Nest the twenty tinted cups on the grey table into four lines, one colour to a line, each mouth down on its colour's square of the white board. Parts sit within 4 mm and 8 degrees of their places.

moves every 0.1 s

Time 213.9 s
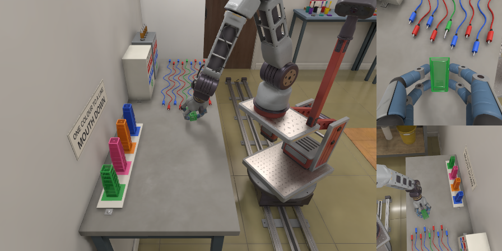C537 R502658480479586547594505533034t518476647i518526647m482523647r482478646e559524476

R483465472493512516500
R478464463490515520500
R474468457488517521500
R473471456487517521500
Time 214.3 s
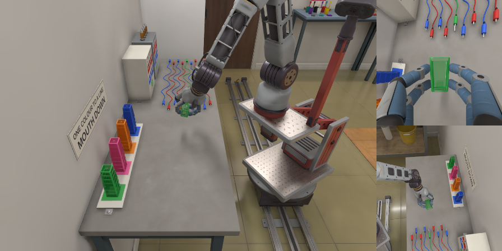C537 R493643465465584542594534510034t518476647i518526647m482523647r482478646e567520476

R471476453486517521500
R471478453485516520500
R470482452484516519500
R470482452483516519500
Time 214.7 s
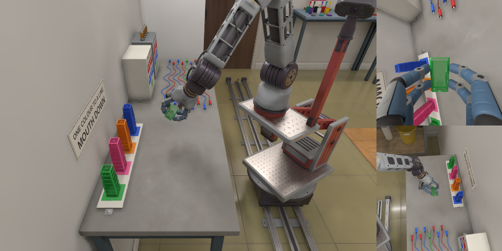C537 R482635448452580535581556483034t518476647i518526647m482523647r482478646e566522471

R469485451482515519500
R469486451481514519500
R469488451479514518500
R470489450478514517500
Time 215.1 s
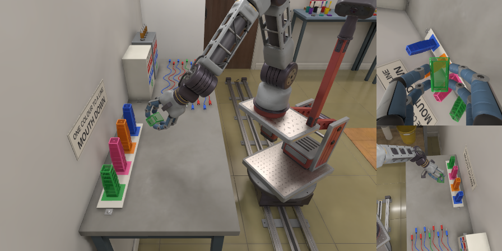C537 R466627424436573526553566447034t518476647i518526647m482523647r482478646e562527462

R469490450477513516500
R469492451477513516500
R469493451476512516500
R469495451474511515500
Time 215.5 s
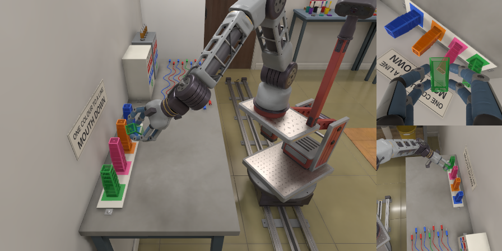C537 R454624405426565518529555422034t518476647i518526647m482523647r482478646e556536452

R469497452473511515500
R470500453472510514500
R475504459474508512500
R480506469477506510500
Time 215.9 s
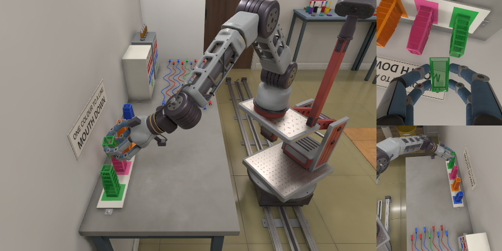C537 R441623385416553507506524403034t518476647i518526647m482523647r482478646e550547442

R487510480483504507500
R493511490489502505500
R497507496495501503500
hold
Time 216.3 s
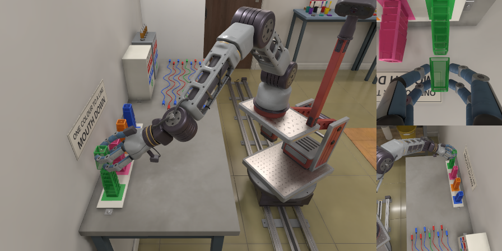C537 R436627377411546502499502400034t518476647i518526647m482523647r482478646e547552438

hold
hold
R501505499
R501511498501501499500
